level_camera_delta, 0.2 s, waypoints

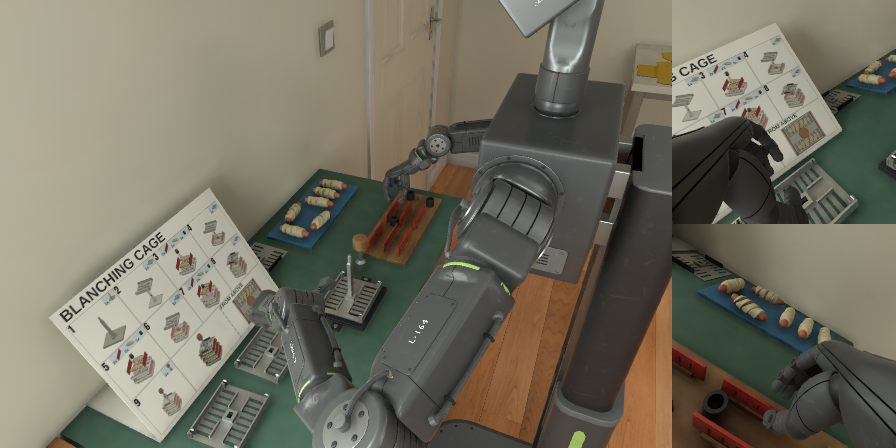R 123 797 1195, -12 97 -23, -90 0 44, 18, tips 13 23 105, 20 54 106, 5 55 105, -9 34 55, -18 33 50. L -143 725 690, 9 93 35, 80 14 -58, 18, tips 14 -18 91, 14 -61 92, 5 -36 62, -8 -34 55, -18 -33 50. Base. Camera 855, -3 59 81, 100 5 0

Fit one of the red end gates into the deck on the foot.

R497514494501499500496t500501500i500499500m500498500r500500500l501500500 L500500500500500500501t500500500i500500500m500500499r500500499l500500500 B500500500
